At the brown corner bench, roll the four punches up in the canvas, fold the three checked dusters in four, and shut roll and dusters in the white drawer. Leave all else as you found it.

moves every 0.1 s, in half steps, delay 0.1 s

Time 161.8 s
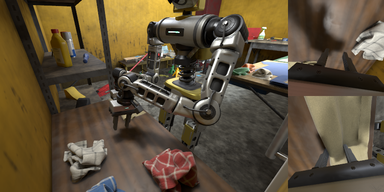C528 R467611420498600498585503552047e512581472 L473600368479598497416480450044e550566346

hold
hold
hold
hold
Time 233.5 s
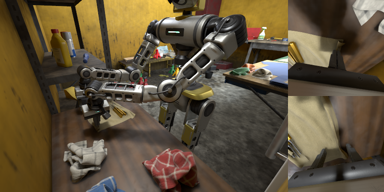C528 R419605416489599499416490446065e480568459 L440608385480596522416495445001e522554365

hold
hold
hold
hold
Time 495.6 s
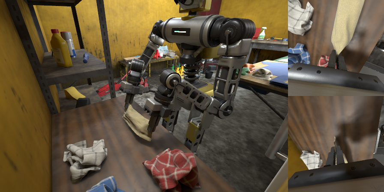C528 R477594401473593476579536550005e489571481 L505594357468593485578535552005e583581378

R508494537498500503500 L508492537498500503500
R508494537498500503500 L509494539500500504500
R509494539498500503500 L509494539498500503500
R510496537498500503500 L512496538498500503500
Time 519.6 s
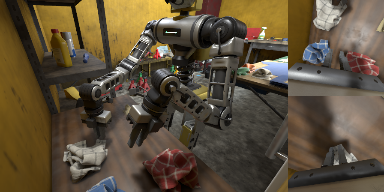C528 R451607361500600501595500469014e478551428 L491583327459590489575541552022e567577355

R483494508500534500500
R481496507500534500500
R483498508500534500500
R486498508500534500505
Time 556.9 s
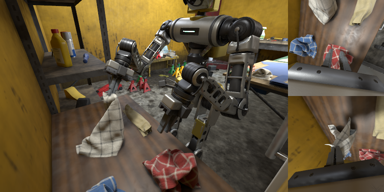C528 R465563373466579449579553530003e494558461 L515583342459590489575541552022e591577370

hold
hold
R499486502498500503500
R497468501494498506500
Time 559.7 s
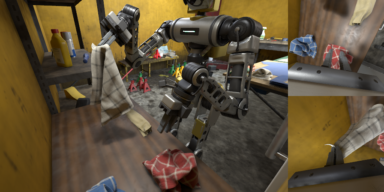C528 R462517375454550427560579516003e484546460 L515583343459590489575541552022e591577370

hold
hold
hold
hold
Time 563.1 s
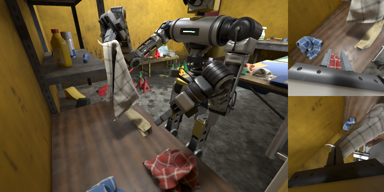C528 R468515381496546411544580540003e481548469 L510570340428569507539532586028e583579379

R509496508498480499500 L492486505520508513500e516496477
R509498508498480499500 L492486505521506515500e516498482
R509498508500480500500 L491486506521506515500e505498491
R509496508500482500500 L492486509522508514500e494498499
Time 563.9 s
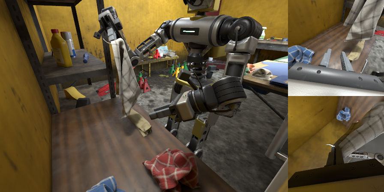C528 R472513384523545413531581550003e480547470 L506564343418547534544512589031e585578374

R511498509500480500500 L491488511522506514500
R509498508498482499500 L492490509520506513500
R507498507498484499500 L492492509517506510500
R507498504500488500500 L494494506512504507500
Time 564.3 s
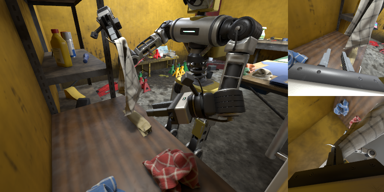C528 R474513386533544417524581553003e479546470 L504561345416533543547503588034e583578375

L496496502507502504500
R502500501
hold
hold
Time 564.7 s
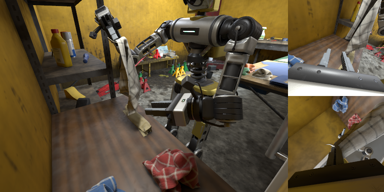C528 R475513387538544419522581554003e479545469 L503560345416527547549500587034e582578376

hold
hold
hold
hold
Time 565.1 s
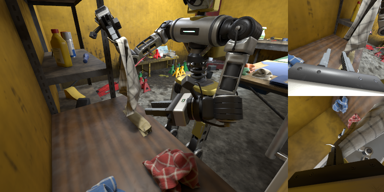C528 R475513387538544418522581554003e479545469 L503560345416528547549500587034e582578376

hold
hold
hold
hold
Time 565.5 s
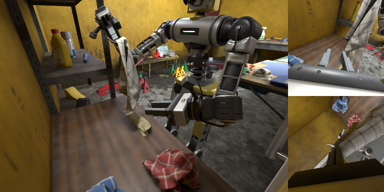C528 R475513387538544418522581554003e479545469 L503560345416528547549500587034e582578376

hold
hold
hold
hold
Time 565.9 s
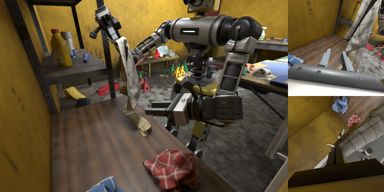C528 R475513387538544418522581554003e479545469 L503560345416528547549500587034e582578376

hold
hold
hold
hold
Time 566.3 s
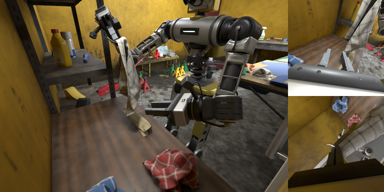C528 R475513387538544418522581554003e479545469 L503560345416528547549500587034e582578376

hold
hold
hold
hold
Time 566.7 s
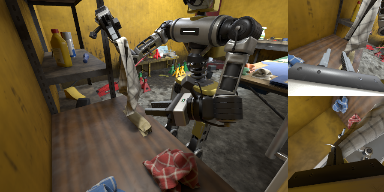C528 R475513387538544418522581554003e479545469 L503560345416528547549500587034e582578376

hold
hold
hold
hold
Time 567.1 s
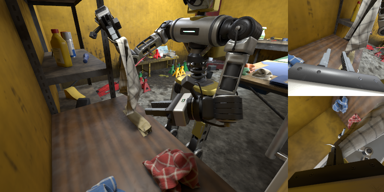C528 R475513387538544418522581554003e479545469 L503560345416528547549500587034e582578376

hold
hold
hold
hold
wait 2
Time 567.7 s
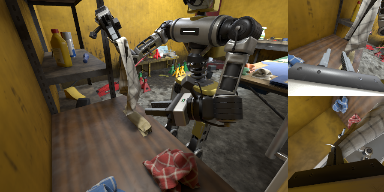C528 R475513387538544418522581554003e479545469 L503560345416528547549500587034e582578376

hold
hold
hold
L493498503501506503500
L486496508502514504500
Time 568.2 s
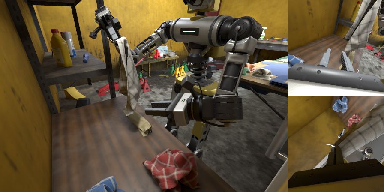C528 R475513387538544418522581554003e479545469 L503560345416527547549500587034e582578376

L480492514506524506500e487486468
L475490518506530509500e489482456
L474490519506532509500e489478453
L475490522506532509500e485476456
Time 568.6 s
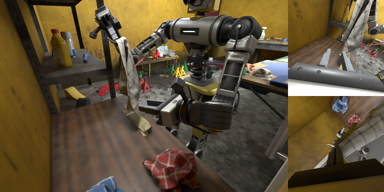C528 R475513387538544418522581554003e479545469 L498559349426521563565500576034e579575369

L476490523506530509500e483476462
L478492524506526506500e483478471
L479494527505518503500e480484483
L478494529503514502500
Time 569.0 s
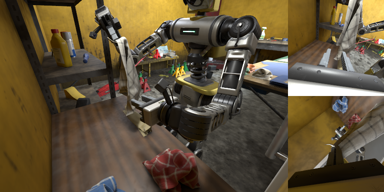C528 R475513387538544418522581554003e479545469 L493557355441514579580500560034e574569360

L477494530503512502500
L478496529502510501500
L483498525502508501500
L489498519502506501500
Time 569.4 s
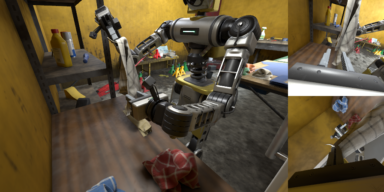C528 R475513387538544418522581554003e479545469 L488556360447512584585500553034e570567361

L494498510
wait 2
L500500500
hold
L498502503
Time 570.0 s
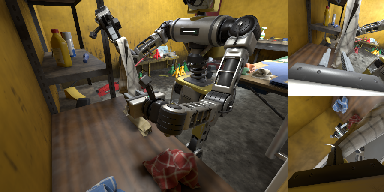C528 R475513387538544418522581554003e479545469 L487555362449511585586500552034e568567361

L496502507
L493502512
L491502515
L490504520
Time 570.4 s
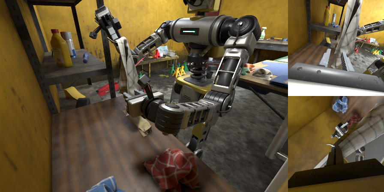C528 R475513387538544418522581554003e479545469 L486556364448511585585500552034e568567362

L489504522
L487504520
L487504520
L490504517
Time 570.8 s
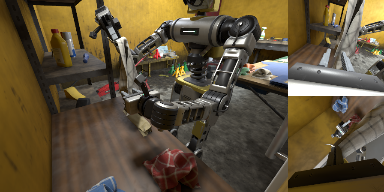C528 R475513387538544418522581554003e479545469 L484557369448511585586500552034e567568365

L492502514
L495502509
hold
hold
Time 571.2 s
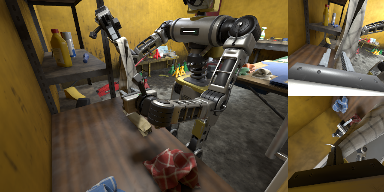C528 R475513387538544418522581554003e479545469 L482557371448511585586500552034e566569366

hold
L503500502500500500491
L505500503500500500483
L505498503
L503498502499500502492
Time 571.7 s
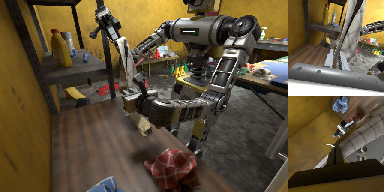C528 R475513387538544418522581554003e479545469 L483557372448511585585500552017e567569367

L504500500
L506500501500500500495
L505500503
L505500503
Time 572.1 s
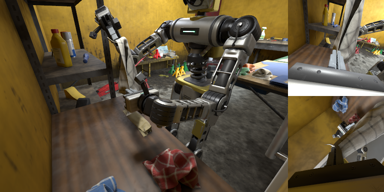C528 R475513387538544418522581554003e479545469 L484557372448511585585500552002e568570367

hold
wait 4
L498500499
hold
hold
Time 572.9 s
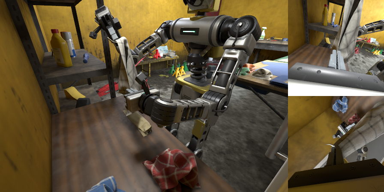C528 R475513387538544418522581554003e479545469 L484557372448511585585500552002e568570367

hold
R499502502499502497500 L499496497496496502500
R498504503501506494500 L501492494492490502500
R495506504502510489500 L503490488486484503500
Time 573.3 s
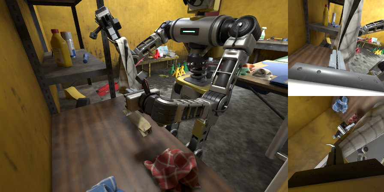C528 R475513387537543418525581554003e479546470 L484556372445513583584503555002e569571367

R494506506501514487500 L502486485482478506500
R494508506501514487500 L502484485481476507500
R494508506501514487500 L502482482481478507500
R494508506501514487500 L502482482481478507500
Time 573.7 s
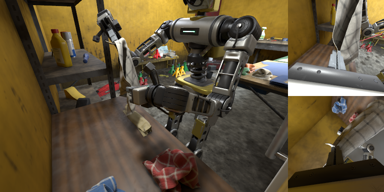C528 R474515388532541415538577551003e481549472 L485553368432521570573515567002e574573368

R495508504501514487500 L502480482480476506500
R495510504501514487500 L502478482480476506500
R496510502501514487500e515518502 L502476482481478507500
R497510501501514487500 L503476483481478507500
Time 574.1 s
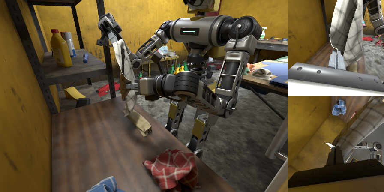C528 R472517389528539412550573547003e482552474 L485549365421526555561528574002e577574369

R497510501502514485500 L504476482481478505500
R497512501500514484500 L504476482476482502500
R497512501500514484500 L502476482472486499500
R498512499500514484500 L503474480472488499500
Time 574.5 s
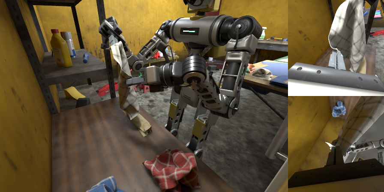C528 R472519389522536409564565541003e486557475 L486543360413533536548544576002e579574367

R498512499499514483500 L504472482473488498500
R498514499499514483500 L504470482473486498500
R498512499499514483500 L503468480472486499500
R498514499500514484500 L503466480471488498500
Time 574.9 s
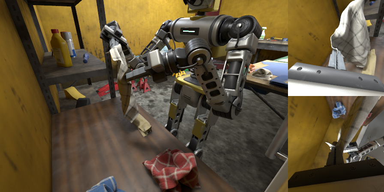C528 R472522389517533407574557534003e489560475 L486537356410539522542557571002e578572363

R497516501500514484500 L503466480472488497500
R497514501499514483500 L503466480473486498500
R498514499499512483500 L503464480473486498500
R498514499501510487500 L502470482478490498500
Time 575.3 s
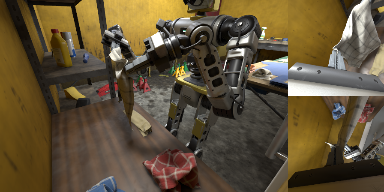C528 R471525389511531406584547526003e493564476 L487529352410543504537570561002e575567357

R500510500501508491500 L500478488484494500500
R500504500500504496500 L501488494
R500502500499502497500 L501496498497498501500
hold
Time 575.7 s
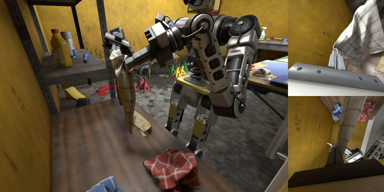C528 R471527389509531405588542522003e495566476 L487525350410544496535576555002e573563353

hold
hold
hold
hold
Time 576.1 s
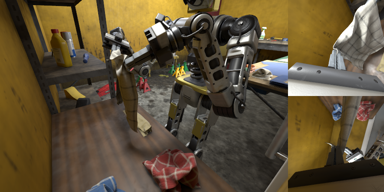C528 R471527389508531405588542521003e495566476 L487525350410544495534576555002e573563353

hold
R503504495500502496500 L497492501497500498500
R507512488499506490500 L496482500492498498500
R511520481498510485500 L496472500487496494500
